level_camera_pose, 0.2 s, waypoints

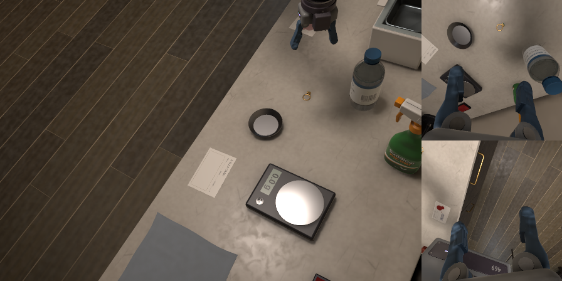R -221 597 832, 9 99 -8, -99 8 -9, 72. L 95 674 625, -8 99 -10, 99 9 9, 72. Base. Camera 926, -18 85 50, 98 21 0
R445649458509599492401508491072 L524669406492599490599509509072 B500500500

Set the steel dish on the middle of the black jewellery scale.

B509494500
